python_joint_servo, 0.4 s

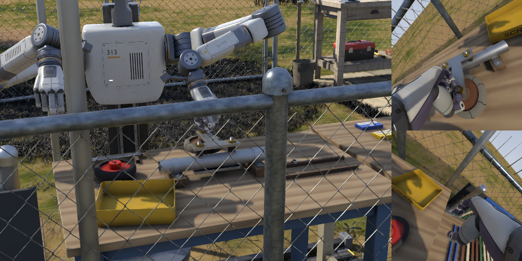R joints 82 44 -57 102 -121 95 -132, 604 -208 221, 0 0 -100, 100 -1 0, 48, tips 15 15 124, 24 78 125, 6 79 125, -10 40 66, -21 39 60. L joints 122 50 -125 133 61 -78 107, 467 213 102, -1 0 -100, -93 -37 1, 11, tips 18 -29 106, 18 -64 108, 6 -45 63, -10 -43 56, -22 -41 51. Torso joints 593. Base. Camera 2090 -86 651, -94 16 -31, 17 98 -2
right.servo_j([1.424, 0.761, -0.992, 1.779, -2.111, 1.655, -2.305])
right.gripper.move(0.048)
right.move_thumb(0.015, 0.015, 0.124)
right.move_index(0.024, 0.078, 0.125)
right.move_middle(0.006, 0.079, 0.125)
right.move_ring(-0.010, 0.040, 0.066)
right.move_little(-0.021, 0.039, 0.060)
left.servo_j([2.123, 0.876, -2.178, 2.329, 1.070, -1.368, 1.876])
left.gripper.move(0.011)
left.move_thumb(0.018, -0.029, 0.106)
left.move_index(0.018, -0.064, 0.108)
left.move_middle(0.006, -0.045, 0.063)
left.move_ring(-0.010, -0.043, 0.056)
left.move_little(-0.022, -0.041, 0.051)
torso.move(0.593)
base.move(0.000, 0.000, 0.000)

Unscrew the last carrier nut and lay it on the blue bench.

right.servo_j([1.422, 0.762, -0.992, 1.780, -2.112, 1.653, -2.305])
right.gripper.move(0.049)
right.move_ring(-0.010, 0.040, 0.067)
left.servo_j([2.194, 1.137, -2.274, 2.276, 1.196, -0.822, 0.850])
left.move_thumb(0.018, -0.028, 0.107)
left.move_index(0.018, -0.065, 0.108)
left.move_middle(0.006, -0.043, 0.074)
left.move_ring(-0.010, -0.041, 0.063)
left.move_little(-0.022, -0.040, 0.056)
torso.move(0.594)
